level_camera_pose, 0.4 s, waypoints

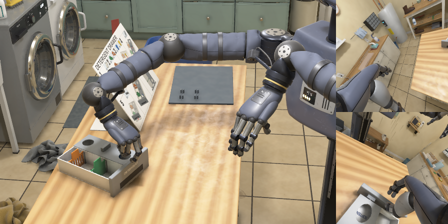R -157 926 1306, -2 100 0, 84 1 -54, 20, tips 15 27 124, 24 63 125, 7 62 125, -10 43 56, -22 42 51. L 174 707 1052, 0 100 0, 80 0 61, 96, tips 15 12 123, 21 -106 124, 4 -106 125, -13 -107 122, -28 -104 102. Base. Camera 1909, -2 51 86, 100 4 0
R461731577498600500584501446020t500500500i500500500m500500500r500500500l500500500 L543677513500600500580500561096t500500500i500500500m500500500r500500500l500500500 B500500500

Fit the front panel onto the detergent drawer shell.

R469712578498600500584501446045t500490500i500514500m500515500r500498508l501497508 L544677513
